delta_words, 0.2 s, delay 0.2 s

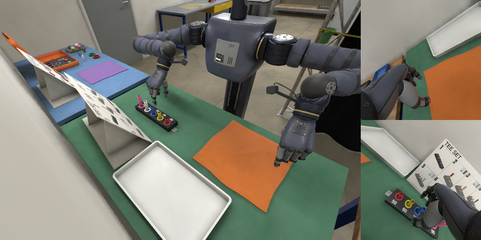R -123 456 638, -1 100 -2, -60 -2 -80, 38, tips 15 11 124, 15 84 126, 6 44 73, -10 40 65, -21 39 59. L 282 453 298, 0 100 0, 53 0 85, 35, tips 16 -12 125, 16 -80 126, 6 -43 73, -10 -40 65, -21 -39 58. Base. Camera 1401, -4 68 73, 100 6 0

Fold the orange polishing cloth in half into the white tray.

R right 84 down 19 near 53 cw 3 open 4t500496500i500502500m500500501r500500501l500500500 L right 21 down 31 near 2 cw 6 open 8t500505500i500494500m500500501r500501501l500500502
